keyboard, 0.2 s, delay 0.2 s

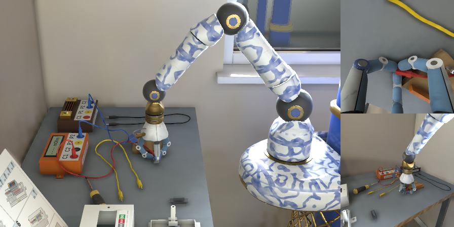R -45 835 1354, 0 100 0, -22 0 98, 8, tips 0 -8 130, 10 5 130, -14 8 131. Base. Camera 833, 0 44 90, 100 -1 0

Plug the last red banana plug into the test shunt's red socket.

> r4 x8
